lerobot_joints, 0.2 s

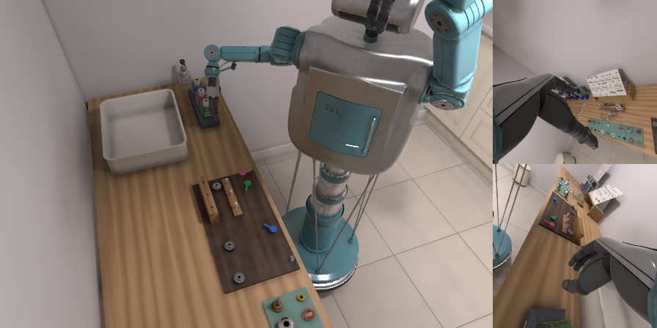R joints -50 15 74 95 94 -88 -88, 19 -546 147, 6 2 -100, 92 39 7, 31, tips 15 24 124, 24 69 125, 7 69 126. L joints 153 -9 -60 19 67 -110 27, 415 60 867, 19 0 -98, -98 0 -19, 96, tips 15 12 123, 21 -106 124, 4 -106 125. Torso joints 435. Base. Camera 1007 134 1133, -59 -31 -75, -47 88 0
{"right_j1.pos": -49.6, "right_j2.pos": 14.8, "right_j3.pos": 74.0, "right_j4.pos": 95.4, "right_j5.pos": 94.2, "right_j6.pos": -87.5, "right_j7.pos": -88.4, "right_grip.pos": 32, "right_thumb_x.pos": 15.0, "right_thumb_y.pos": 23.8, "right_thumb_z.pos": 124.5, "right_index_x.pos": 23.7, "right_index_y.pos": 69.5, "right_index_z.pos": 125.3, "right_middle_x.pos": 6.7, "right_middle_y.pos": 69.2, "right_middle_z.pos": 125.5, "left_j1.pos": 152.6, "left_j2.pos": -8.7, "left_j3.pos": -60.2, "left_j4.pos": 18.8, "left_j5.pos": 66.9, "left_j6.pos": -110.2, "left_j7.pos": 26.6, "left_grip.pos": 100, "left_thumb_x.pos": 15.2, "left_thumb_y.pos": 12.0, "left_thumb_z.pos": 123.1, "left_index_x.pos": 21.2, "left_index_y.pos": -105.7, "left_index_z.pos": 124.2, "left_middle_x.pos": 4.1, "left_middle_y.pos": -106.2, "left_middle_z.pos": 125.3, "t1.pos": 435.2, "forward.pos": 0.0, "left.pos": 0.0, "turn_left.pos": 0.0}

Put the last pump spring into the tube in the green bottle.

{"right_j1.pos": -49.1, "right_j2.pos": 17.7, "right_j3.pos": 67.5, "right_j4.pos": 99.9, "right_j5.pos": 93.6, "right_j6.pos": -91.9, "right_j7.pos": -94.2, "right_grip.pos": 32, "right_thumb_x.pos": 15.1, "right_thumb_y.pos": 23.8, "right_thumb_z.pos": 124.4, "right_index_x.pos": 24.2, "right_index_y.pos": 69.7, "right_index_z.pos": 125.3, "right_middle_x.pos": 6.8, "right_middle_y.pos": 69.3, "right_middle_z.pos": 125.5, "left_j1.pos": 152.6, "left_j2.pos": -8.8, "left_j3.pos": -60.2, "left_j4.pos": 18.7, "left_j5.pos": 66.9, "left_j6.pos": -110.2, "left_j7.pos": 26.5, "left_grip.pos": 100, "left_thumb_x.pos": 15.2, "left_thumb_y.pos": 12.0, "left_thumb_z.pos": 123.1, "left_index_x.pos": 21.2, "left_index_y.pos": -105.7, "left_index_z.pos": 124.2, "left_middle_x.pos": 4.1, "left_middle_y.pos": -106.2, "left_middle_z.pos": 125.3, "t1.pos": 435.2, "forward.pos": 0.0, "left.pos": 0.0, "turn_left.pos": 0.0}
